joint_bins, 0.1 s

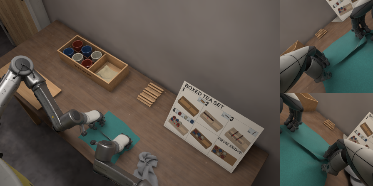R joints 70 55 -93 133 27 -78 103, 548 -117 16, 1 0 -100, 100 7 1, 19, tips 16 35 133, 24 70 135, 6 71 135, -11 68 131. L joints 85 48 -108 130 29 -71 115, 553 68 16, 1 0 -100, -99 10 -1, 22, tips 16 -33 134, 25 -70 136, 6 -70 135, -11 -71 131. Torso joints 636. Base. Camera 230 -558 1300, 41 38 -83, 66 -75 -2

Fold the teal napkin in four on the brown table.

127 129 128 128 125 130 128 9 128 129 128 128 127 128 128 127 128 128 127 128 130 128 126 128 128 129 130 27 129 124 127 127 130 128 128 130 128 128 129 128 128 128 128 128
